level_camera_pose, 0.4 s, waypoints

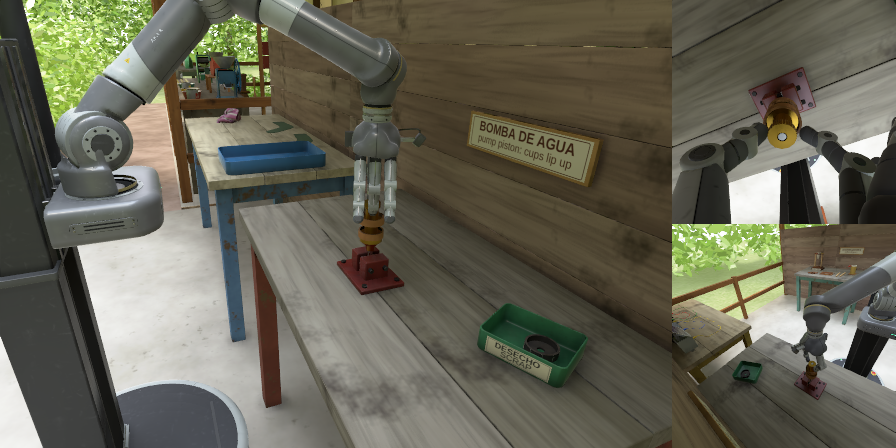R 85 322 870, 0 100 0, -7 0 -100, 39, tips 0 -33 176, 30 125 156, 0 30 178, -30 121 160. Camera 1334, 0 40 92, 100 -1 0
R521581468500600500493500400039t500500500i500500500m500500500r500500500

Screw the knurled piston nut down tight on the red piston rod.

R522580468500600500573500431040t500501500i500499501m500499500r500504496
